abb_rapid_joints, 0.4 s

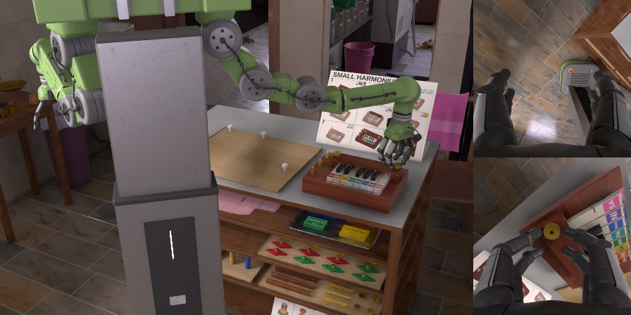R joints 93 34 25 36 143 119 -62, 65 -755 898, 6 2 -100, -32 95 0, 32, tips 18 -24 146, 18 24 147, -18 24 146, -18 -24 146. L joints 26 -34 90 62 73 -163 138, 398 348 1011, 0 0 -100, 0 -100 0, 126, tips 18 74 147, 18 -74 147, -18 -74 147, -18 74 147. Torso joints 769. Base. Camera -1388 -15 1715, 88 -13 -45, -16 -99 -4
T_ROB_R: MoveAbsJ [93.2,33.7,25.1,36.2,143.3,118.9,-61.8], vmax, fine, tool0;
T_ROB_R: g_MoveTo 31.8;
T_ROB_R: Set_thumb [18.5,-23.7,146.4];
T_ROB_R: Set_index [18.4,24.1,146.6];
T_ROB_R: Set_middle [-18.4,23.9,146.5];
T_ROB_R: Set_ring [-18.4,-23.6,146.4];
T_ROB_L: MoveAbsJ [25.6,-34.1,90.1,61.8,73.2,-162.9,137.6], vmax, fine, tool0;
T_ROB_L: g_MoveTo 126.1;
T_ROB_L: Set_thumb [18.4,74.0,146.6];
T_ROB_L: Set_index [18.4,-74.1,146.5];
T_ROB_L: Set_middle [-18.4,-74.1,146.5];
T_ROB_L: Set_ring [-18.4,74.1,146.5];
Set_torso [769.3];
Set_base [0.0,0.0,0.0];

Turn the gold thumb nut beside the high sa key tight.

T_ROB_R: MoveAbsJ [93.2,31.9,31.9,29.0,140.6,119.0,-115.1], vmax, fine, tool0;
T_ROB_R: g_MoveTo 31.9;
T_ROB_R: Set_thumb [18.5,-23.4,146.4];
T_ROB_R: Set_index [18.4,24.5,146.5];
T_ROB_R: Set_middle [-18.4,23.2,146.4];
T_ROB_R: Set_ring [-18.4,-23.7,146.4];
Set_base [0.1,-0.2,0.0];
